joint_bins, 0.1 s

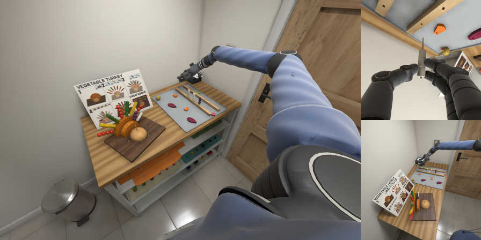R joints 90 61 -100 62 -34 39 -29, 1016 -582 160, 54 61 -58, -76 65 -3, 9, tips 0 -16 176, 15 15 178, -15 16 178. Torso joints 710. Base. Camera 128 -51 670, 62 -37 -69, -51 -86 0

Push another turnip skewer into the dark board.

129 135 132 143 126 119 134 0 128 128 128 128 128 128 128 128 128 128 128 128 128
